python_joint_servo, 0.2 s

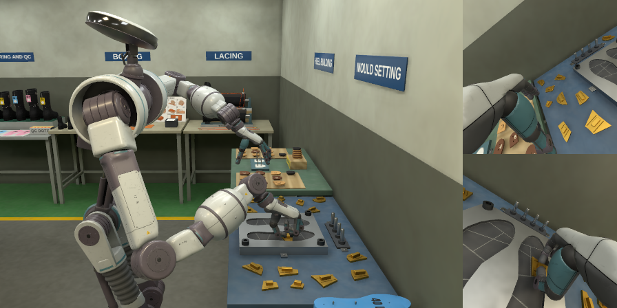R joints 30 23 -37 114 -3 -83 47, 632 -85 854, 10 -2 -100, 99 -11 10, 0, tips 24 43 133, 28 70 135, 9 56 78. L joints -39 95 34 135 44 -55 66, 512 364 1028, 0 1 -100, -100 -1 0, 119, tips 21 14 152, 30 -130 154, 6 -130 154. Torso joints 540. Base. Camera 439 -1426 1547, -2 97 -26, 100 1 -1
right.servo_j([0.519, 0.393, -0.639, 1.991, -0.045, -1.457, 0.818])
right.gripper.move(0.000)
right.move_thumb(0.024, 0.043, 0.133)
right.move_index(0.028, 0.070, 0.135)
right.move_middle(0.009, 0.056, 0.078)
left.servo_j([-0.672, 1.663, 0.592, 2.358, 0.775, -0.965, 1.153])
left.gripper.move(0.119)
left.move_thumb(0.021, 0.014, 0.152)
left.move_index(0.030, -0.130, 0.154)
left.move_middle(0.006, -0.130, 0.154)
torso.move(0.540)
base.move(0.000, 0.000, 0.000)

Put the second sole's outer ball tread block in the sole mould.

right.servo_j([0.518, 0.392, -0.640, 1.985, -0.047, -1.451, 0.819])
right.move_thumb(0.026, 0.051, 0.130)
right.move_index(0.029, 0.061, 0.129)
left.servo_j([-0.672, 1.664, 0.592, 2.358, 0.775, -0.964, 1.153])
